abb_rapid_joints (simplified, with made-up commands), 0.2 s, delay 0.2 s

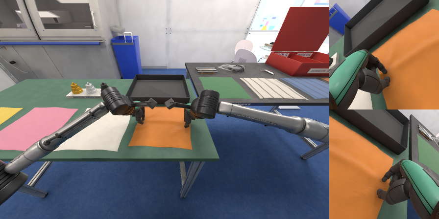R joints 87 47 -81 119 -136 81 -101, 529 -98 15, 1 6 -100, 100 -8 0, 9, tips 15 32 124, 15 68 126, 6 43 74, -10 40 66, -22 39 59. L joints 60 41 -49 117 36 -85 53, 544 106 14, 0 -7 -100, -100 7 0, 0, tips 16 -38 122, 16 -62 124, 7 -44 65, -10 -41 58, -22 -42 52. Torso joints 165. Base. Head 0 28. Camera 191 0 394, 75 0 -66, 0 -100 0
T_ROB_R: MoveAbsJ [87.2,47.4,-81.0,119.3,-136.1,80.8,-101.3], v10, fine, tool0;
T_ROB_R: g_MoveTo 9.3;
T_ROB_R: Set_thumb [15.2,31.6,124.0];
T_ROB_R: Set_index [14.8,68.4,125.9];
T_ROB_R: Set_middle [6.4,43.4,74.3];
T_ROB_R: Set_ring [-9.7,40.2,65.9];
T_ROB_R: Set_little [-21.5,39.2,59.2];
T_ROB_L: MoveAbsJ [59.5,41.0,-49.5,116.5,36.2,-84.8,52.6], v10, fine, tool0;
T_ROB_L: g_MoveTo 0.0;
T_ROB_L: Set_thumb [16.1,-38.5,121.9];
T_ROB_L: Set_index [15.8,-62.4,124.4];
T_ROB_L: Set_middle [6.6,-43.8,64.7];
T_ROB_L: Set_ring [-10.0,-41.5,57.6];
T_ROB_L: Set_little [-21.5,-41.5,52.4];
Set_torso [165.2];
Set_base [0.0,0.0,0.0];
Set_head [0.0,28.1];

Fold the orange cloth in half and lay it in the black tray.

T_ROB_R: MoveAbsJ [86.9,47.2,-81.2,118.9,-135.8,80.7,-101.4], v20, fine, tool0;
T_ROB_R: g_MoveTo 3.7;
T_ROB_R: Set_thumb [15.2,37.7,124.4];
T_ROB_R: Set_index [14.9,67.7,125.6];
T_ROB_R: Set_middle [6.3,43.3,74.2];
T_ROB_R: Set_ring [-9.8,40.6,65.1];
T_ROB_R: Set_little [-20.8,39.3,59.4];
T_ROB_L: MoveAbsJ [59.3,40.9,-49.8,116.1,36.4,-84.8,52.5], v30, fine, tool0;
T_ROB_L: Set_thumb [16.2,-41.9,122.0];
T_ROB_L: Set_index [16.7,-51.6,122.5];
T_ROB_L: Set_middle [6.6,-44.3,63.5];
T_ROB_L: Set_ring [-10.2,-42.7,55.4];
T_ROB_L: Set_little [-21.5,-42.1,51.3];
Set_base [-0.1,-0.1,0.0];
